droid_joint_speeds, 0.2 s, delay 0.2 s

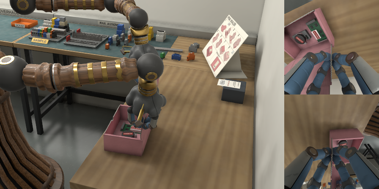R joints 29 85 -77 51 99 -97 -116, 857 -219 1042, -14 33 -93, -73 60 32, 7, tips 0 -13 180, 14 1 180, 1 13 181, -14 0 180. L joints 31 89 -85 92 82 -82 -3, 786 63 1047, 21 -12 -97, -42 88 -20, 8, tips 0 13 179, 14 -1 180, 0 -15 180, -13 0 180. Torso joints 319. Base. Camera 1129 -1169 1707, -25 84 -49, 95 30 2

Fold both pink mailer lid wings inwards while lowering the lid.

[0.00, 0.00, 0.00, -0.01, 0.00, 0.00, -0.01, 1.00, 0.000, 0.005, -0.004, -0.007, 0.000, -0.005, 0.000, -0.007, -0.002, 0.006, 0.002, -0.003, 0.00, 0.00, 0.00, 0.00, 0.00, 0.00, 0.00, 1.00, 0.000, -0.005, -0.002, -0.006, 0.002, -0.003, 0.000, 0.005, -0.002, 0.005, -0.002, -0.005, 0.001, 0.000, 0.000, 0.00]
